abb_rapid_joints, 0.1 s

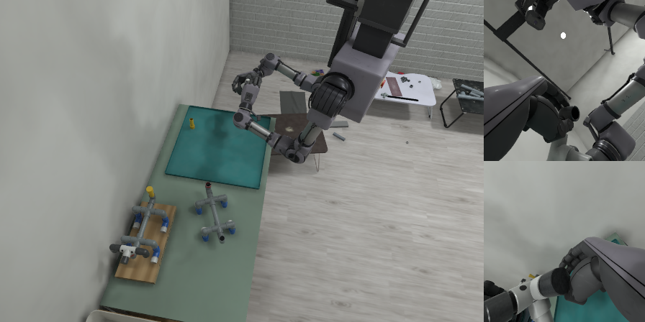R joints 17 -4 85 73 -72 19, 533 5 275, -29 95 -9, 95 28 -14, 24, tips 12 31 122, 23 72 127, 5 67 127, -12 43 55, -28 40 51. L joints 4 -1 96 119 -75 -104, 451 -19 350, 37 -93 -7, 19 15 -97, 24, tips 16 -32 122, 22 -70 126, 5 -73 127, -12 -43 56, -28 -40 51. Torso joints 586. Base. Camera -116 1089 1428, 28 -50 -82, -85 -53 3
T_ROB_R: MoveAbsJ [16.8,-3.7,84.8,73.1,-72.3,19.0], vmax, fine, tool0;
T_ROB_R: g_MoveTo 23.7;
T_ROB_R: Set_thumb [12.4,30.9,122.3];
T_ROB_R: Set_index [22.7,71.9,126.9];
T_ROB_R: Set_middle [5.0,67.5,127.3];
T_ROB_R: Set_ring [-11.8,43.3,55.4];
T_ROB_R: Set_little [-27.8,40.4,51.1];
T_ROB_L: MoveAbsJ [3.9,-1.4,95.7,119.2,-74.7,-103.9], vmax, fine, tool0;
T_ROB_L: g_MoveTo 24.1;
T_ROB_L: Set_thumb [15.9,-32.2,122.4];
T_ROB_L: Set_index [22.5,-69.8,126.1];
T_ROB_L: Set_middle [5.0,-72.7,127.5];
T_ROB_L: Set_ring [-11.8,-43.0,56.1];
T_ROB_L: Set_little [-27.7,-40.0,51.1];
Set_torso [586.3];
Set_base [0.0,0.0,0.0];

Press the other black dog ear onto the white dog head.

T_ROB_R: MoveAbsJ [17.5,-3.6,83.4,73.6,-72.1,17.8], vmax, fine, tool0;
T_ROB_R: g_MoveTo 8.6;
T_ROB_R: Set_thumb [20.9,73.2,98.4];
T_ROB_R: Set_index [19.7,39.0,114.4];
T_ROB_R: Set_middle [5.0,38.1,111.9];
T_ROB_R: Set_ring [-11.7,43.4,55.3];
T_ROB_R: Set_little [-27.6,40.5,51.1];
T_ROB_L: MoveAbsJ [3.1,-1.6,97.1,118.7,-74.1,-103.0], vmax, fine, tool0;
T_ROB_L: g_MoveTo 9.4;
T_ROB_L: Set_thumb [22.3,-74.6,96.9];
T_ROB_L: Set_index [20.0,-39.9,114.6];
T_ROB_L: Set_middle [5.0,-40.8,112.0];
T_ROB_L: Set_ring [-11.6,-42.5,55.7];
T_ROB_L: Set_little [-27.4,-39.6,51.2];
Set_base [0.0,0.1,0.0];
